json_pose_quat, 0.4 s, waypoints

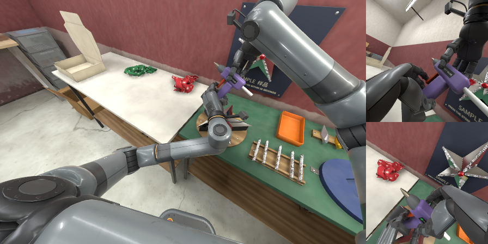R 624 -65 1099, -18 26 -95, 92 -29 -26, 48, tips 17 14 123, 26 79 125, 6 78 125, -15 78 121. L 602 -40 1027, 90 -35 -25, -43 -78 -46, 39, tips 16 -22 124, 27 -88 125, 6 -67 125, -15 -70 121. Base. Camera 127 18 1344, 65 15 -75, 23 -97 0
{"right": {"position": [0.624, -0.065, 1.099], "rotation": [0.161, -0.804, -0.572, 0.000], "gripper": 0.048, "thumb": [0.017, 0.014, 0.123], "index": [0.026, 0.079, 0.125], "middle": [0.006, 0.078, 0.125], "ring": [-0.015, 0.078, 0.121]}, "left": {"position": [0.602, -0.040, 1.027], "rotation": [0.037, -0.717, 0.332, -0.612], "gripper": 0.039, "thumb": [0.016, -0.022, 0.124], "index": [0.027, -0.088, 0.125], "middle": [0.006, -0.067, 0.125], "ring": [-0.015, -0.070, 0.121]}, "base": [0.000, 0.000, 0.000]}

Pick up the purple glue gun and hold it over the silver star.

{"right": {"position": [0.624, -0.067, 1.104], "gripper": 0.049, "thumb": [0.017, 0.013, 0.123], "index": [0.027, 0.080, 0.125], "middle": [0.006, 0.080, 0.124], "ring": [-0.016, 0.080, 0.121]}, "left": {"position": [0.602, -0.040, 1.029], "rotation": [0.038, -0.716, 0.332, -0.612], "gripper": 0.024, "thumb": [0.018, -0.034, 0.121], "index": [0.027, -0.082, 0.125], "middle": [0.006, -0.060, 0.123]}}
